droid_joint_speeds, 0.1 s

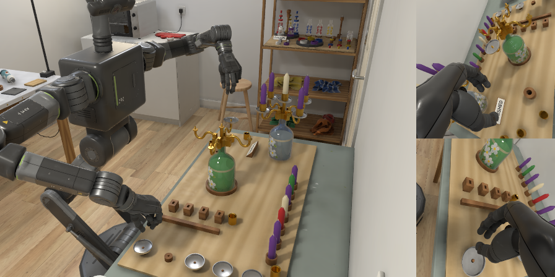R joints 96 91 -118 112 114 -41 -58, 338 -360 843, 0 1 -100, 49 87 1, 12, tips 15 31 124, 24 58 126, 6 58 125, -10 41 66, -21 39 60. L joints 73 77 -51 123 100 -73 -3, 379 257 1057, 0 0 -100, -64 76 0, 47, tips 14 -16 124, 24 -78 125, 6 -77 125, -10 -40 66, -21 -39 60. Torso joints 286. Base. Camera 805 -1046 1571, -32 82 -48, 93 36 -2

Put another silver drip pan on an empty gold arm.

[0.00, 0.00, 0.00, 0.00, 0.00, 0.00, 0.00, 0.98, 0.000, 0.017, 0.000, 0.000, -0.017, 0.001, 0.000, -0.016, 0.000, 0.000, 0.000, 0.000, 0.000, 0.000, 0.000, 0.00, 0.00, 0.00, 0.00, 0.00, 0.00, 0.00, 0.52, 0.000, 0.000, 0.000, 0.000, 0.000, 0.000, 0.000, 0.000, 0.000, 0.000, 0.000, 0.000, 0.000, 0.000, 0.000, 0.000, 0.000, 0.000, 0.00]
